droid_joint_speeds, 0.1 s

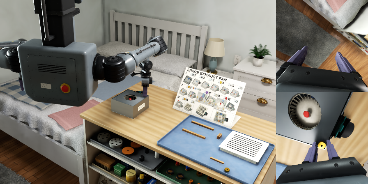R joints 100 31 -129 73 -59 17 -145, 585 -297 114, 0 0 -100, 99 16 0, 32. L joints 101 83 -108 128 -84 -3 -46, 331 401 182, 1 0 -100, 0 -100 0, 94. Torso joints 492. Base. Camera -1196 -618 1004, 88 18 -44, 21 -98 2

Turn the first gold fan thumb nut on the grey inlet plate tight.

[0.01, 0.00, -0.01, 0.00, 0.01, 0.01, -0.05, 0.66, 0.00, 0.00, 0.00, 0.00, 0.00, 0.00, 0.00, 0.00, 0.000, 0.000, 0.000, 0.00]
